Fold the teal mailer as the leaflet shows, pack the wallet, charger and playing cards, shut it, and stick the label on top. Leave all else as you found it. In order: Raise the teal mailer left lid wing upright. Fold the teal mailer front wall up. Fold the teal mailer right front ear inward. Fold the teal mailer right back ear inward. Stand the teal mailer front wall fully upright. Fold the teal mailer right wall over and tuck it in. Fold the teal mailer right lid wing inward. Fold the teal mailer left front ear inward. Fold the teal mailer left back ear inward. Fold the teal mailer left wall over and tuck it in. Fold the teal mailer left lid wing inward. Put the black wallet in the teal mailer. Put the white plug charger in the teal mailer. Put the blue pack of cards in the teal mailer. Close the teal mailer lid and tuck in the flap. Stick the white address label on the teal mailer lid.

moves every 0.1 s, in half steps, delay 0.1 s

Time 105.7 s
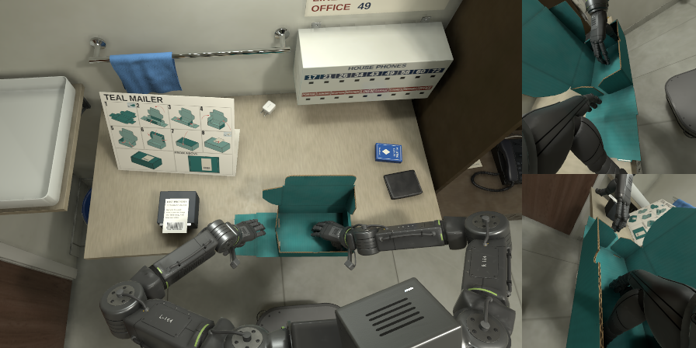C568 R549810317503600499415503553081t513489603i518589604m503590606r489590602l477587586e633729302 L480800312483598489419480445081t513531589i518390590m504389591r490389588l474395569e421721258

hold
hold
Rm500499501
L501500496500496500500
L503504469501484498500
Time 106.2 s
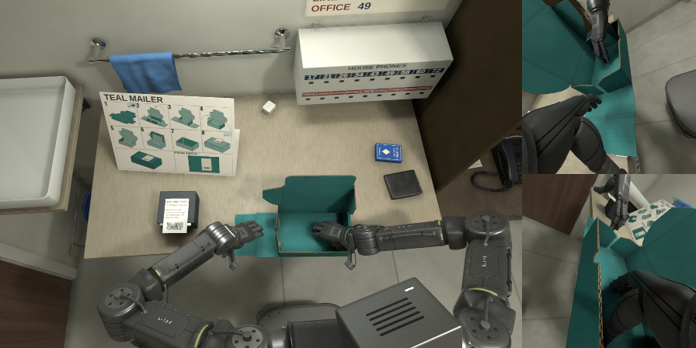C568 R549810317503600499415503553081t513489603i518589604m503590605r489590602l477587586e633729302 L480800312483598488419479445081t513531589i518390590m504389591r490389588l474395569e421721258

L504508436504470495500
L506512409508458494500
L506512396509452492500
L508512391509450492500
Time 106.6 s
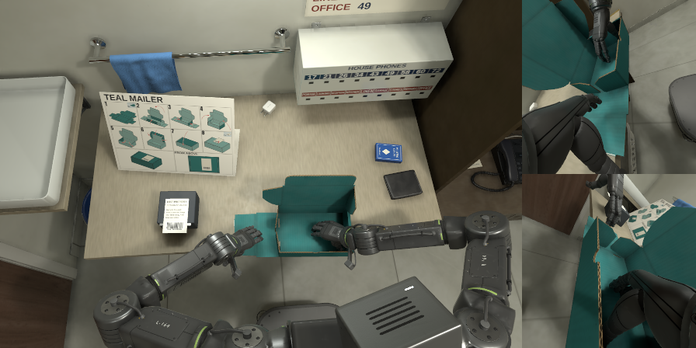C568 R548810317503600499415503553081t513489603i518589604m504590605r489590602l477587586e633729302 L481802301487599489430483430081t513531589i518390590m504389591r490389588l474395569e418720249

Rm499499502 L509514396508448491500
L513530407512450489500
L517550423517452489500
L523574441523454488500
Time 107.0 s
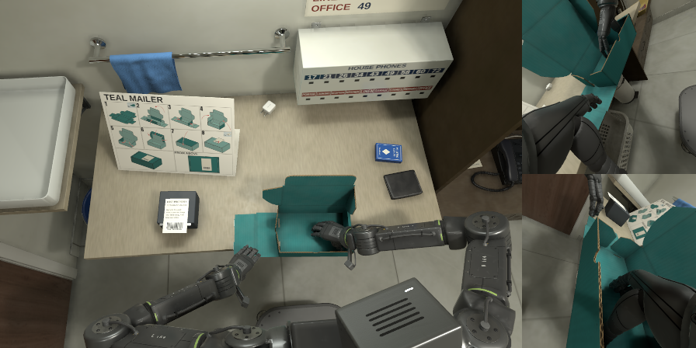C568 R549810317503600499415503553081t513489603i518589604m503590605r489590602l477587586e633729302 L482805287493599491448489415081t513531589i518390590m504389591r490389588l474394569e417720239

L529590456527456486500
L530596473532458487500
L530594489533462489500
L528584508532466490500
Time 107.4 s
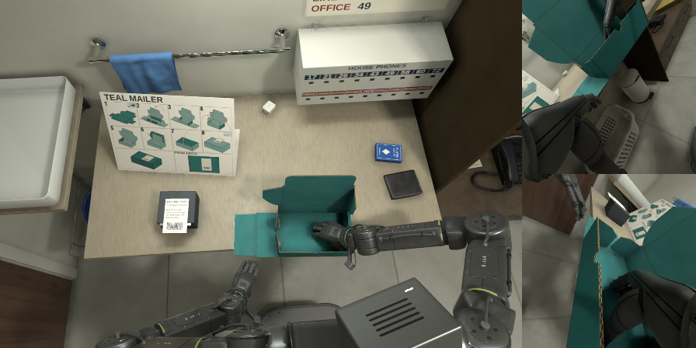C568 R549810317503600499415503553081t513489603i518589604m503590605r489590602l477587586e633729302 L486818281501600504469504405081t513531589i518390590m504389591r490389588l474394569e423733232

Rm500499502 L522570526529470493500e559584474
L517548548522476495500
L513528563515484497500
L506512555510490498500
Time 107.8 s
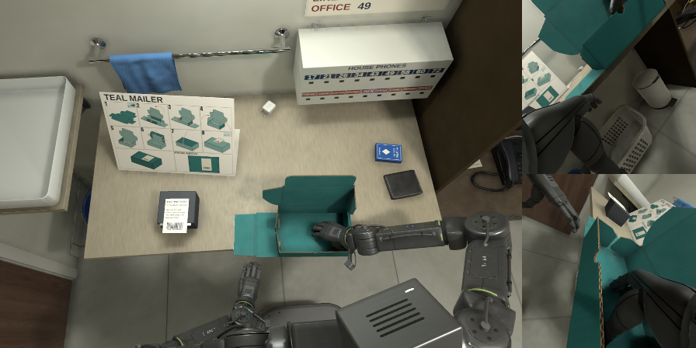C568 R549810317503600499415503553081t513489603i518589604m503590605r489590602l477587586e633729302 L490828285503598519485519403081t513531589i518390590m504389591r490389588l474394569e431745229

L503504537
L500502516503498500500
L500500506
hold
